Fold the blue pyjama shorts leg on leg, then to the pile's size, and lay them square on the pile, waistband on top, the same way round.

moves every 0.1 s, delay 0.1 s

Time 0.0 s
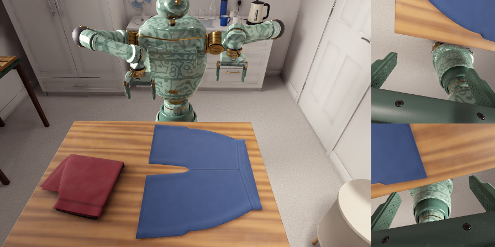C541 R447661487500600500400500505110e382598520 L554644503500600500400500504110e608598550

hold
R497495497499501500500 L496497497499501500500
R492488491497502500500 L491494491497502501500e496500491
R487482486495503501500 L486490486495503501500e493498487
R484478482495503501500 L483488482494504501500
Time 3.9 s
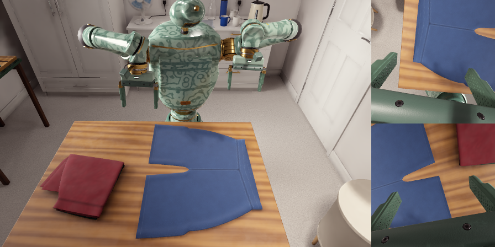C541 R461630424498597474400500507110e407586482 L564628454498596471400500507110e618589517

B524511516
B524511516
B523511515
B522511514
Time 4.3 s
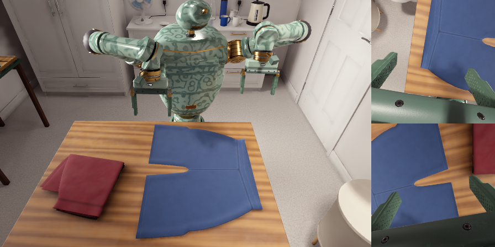C541 R474630412500597474400500503110e418586468 L575628448499596471400500502110e627589513

B521510514
B520509513
B518508511
B516507510
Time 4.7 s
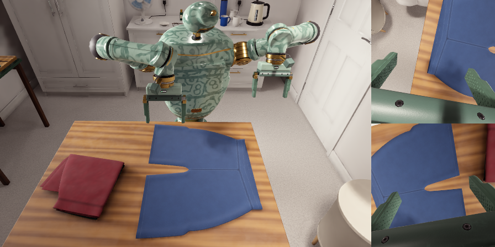C541 R485630404500597474400500499110e425586459 L584628443500596471400500499110e632589511

B514507510
B513506508
B511505507
B508504505
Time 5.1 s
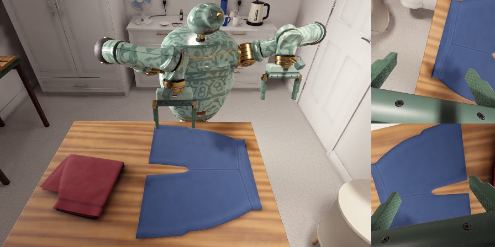C541 R494630397501597474400500496110e433586450 L592628439501596471400500496110e638589508

B506503504
hold
hold
hold
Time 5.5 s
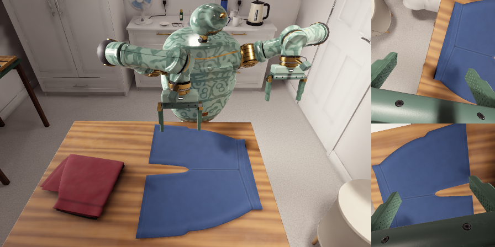C541 R497630395501597474400500495110e434586448 L595628438502596471400500495110e640589508

hold
hold
hold
R497507496499500500497 L497507494499500500497
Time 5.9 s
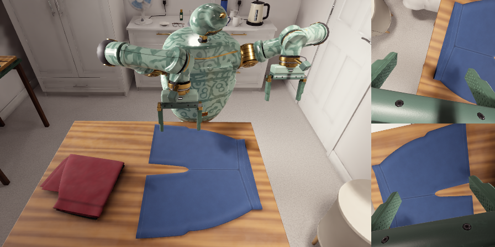C541 R497630395502597474400500495110e434586448 L594628438502596471400500495110e640589508

R493514491498500500493 L494515488499500500493
R491520486498501500500 L492521483499501500500
R490523485498501500494 L491523481499501500494
R489525484497500500500 L490526479498501500500
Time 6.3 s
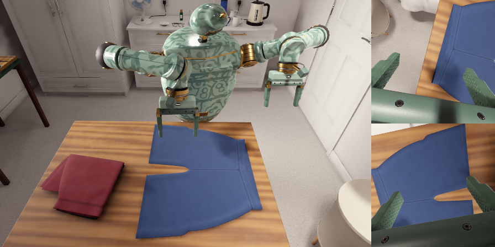C541 R494637391501596472400500496097e432591446 L592635432502595470400500495097e638592501

R488526483496500500495 L489528477498500501495
R488528481496501500500 L488530475498500501500
R487530480496501499494 L488531474497501500494
R486532479496501500500 L487533473497501500500
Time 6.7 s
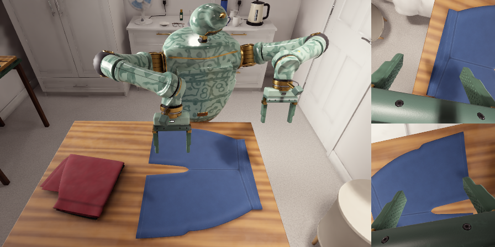C541 R489649383501594467400500496086e429598444 L588648422501595468400500496086e635598492

R485532478496501500493 L486534472498501501493
R486533478496501500500 L487535471498501501500
R486533478496500500494 L487536471497500500494
R486533478496500499500 L487535471497500500500
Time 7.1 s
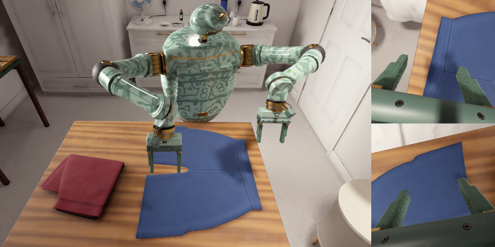C541 R483664373500593462400500498073e427607441 L582663409501594465400500498073e629607481

R485532478495501499494 L486534472497501500494
R486531479495501500500 L487533472497501500500
R487530480496501500495 L488533473497500501495
R488529481496501500500 L489531474497500501500
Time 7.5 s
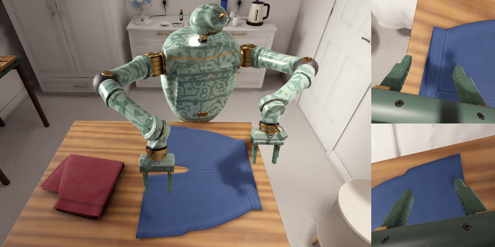C541 R476678363500590457400500498062e427616439 L577678397501593462400500499062e620617472

R488527481496501500496 L489529476497501500496
R489525483497500500500 L490526478
R490522485497500500497 L491524480498500500497
R492519487497501500500 L492521482
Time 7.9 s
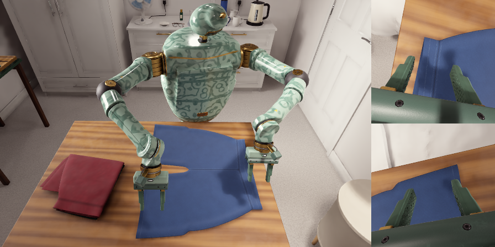C541 R472689356500588453400500499058e429622438 L573689387500592460400500500058e614625467

R493516489497501500500 L493518485498500500500
R496509494 L496510492
L499502498e498499500
R500498501 Le500496500
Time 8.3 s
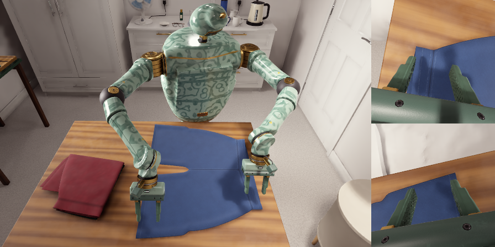C541 R469697351500587450400500500055e431627437 L570697381500591458400500500055e607630464

hold
hold
hold
hold
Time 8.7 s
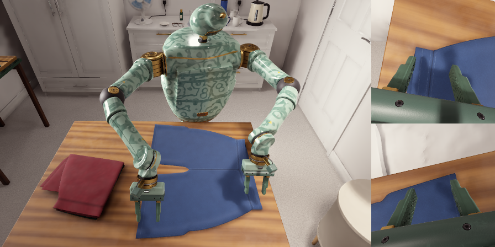C541 R469696352500587450400500500055e431627437 L570697381500591458400500500055e607630464

R500498501 L501498500
R500498501 L501498500
hold
hold
R499504500 L498503500
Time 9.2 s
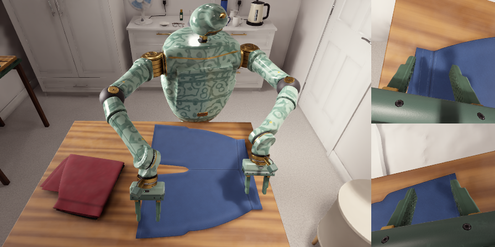C541 R469696352500587450400500500055e430626437 L571696381500591458400500500055e607630464

R499509499 L497508499
R499513499 L497513499
R499515499 L497515498
R499516498 L496516498
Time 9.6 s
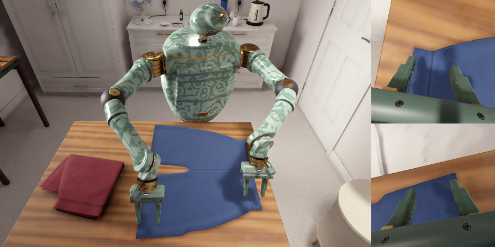C541 R468701351500587450400500500055e431628437 L570701380500591458400500500055e605632464

R499516498 L495515498
R499516498 L496516498
R499515499 L496515497
R499513499 L496513498
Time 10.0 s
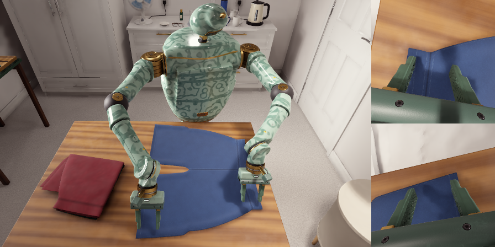C541 R468709350500587450400500500055e434634436 L568709379500591458400500500055e601638463

R499510499 L497509499
R500505500 L498505500
L500501500
hold
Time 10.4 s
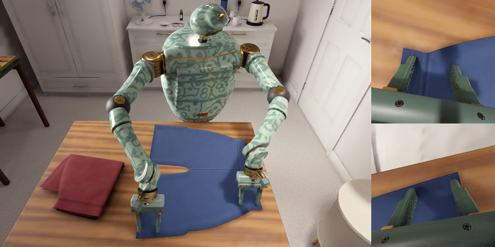C541 R468712350500587450400500500055e435636436 L567711378500591458400500500055e599640462

hold
R499500500 L500500501
R499502500 L500501501
R500503501 L500502500
R501502501 L500503500
